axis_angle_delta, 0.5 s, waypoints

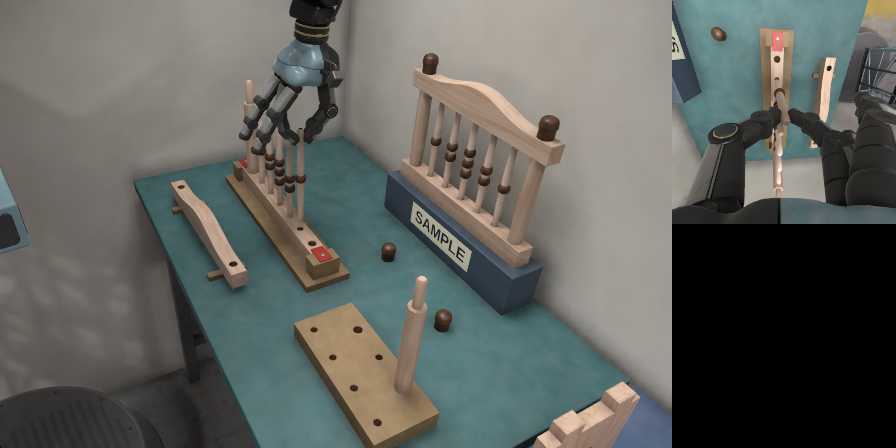R 661 -132 283, -10 1 -100, -99 13 10, 4, tips 0 -14 175, 30 99 175, 0 13 178, -30 99 175. Base. Camera 145 -923 758, 49 64 -59, 81 -59 4

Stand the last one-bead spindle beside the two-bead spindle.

position: 0.1 0.0 -3.1; rotation: 0.48 0.88 0.01 0.3; gripper: 0.0; thumb: 0.0 3.4 -2.0; index: 0.0 0.0 0.0; middle: 0.0 -5.1 -3.7; ring: 0.0 0.0 0.0
base: 0.0 0.0 0.0
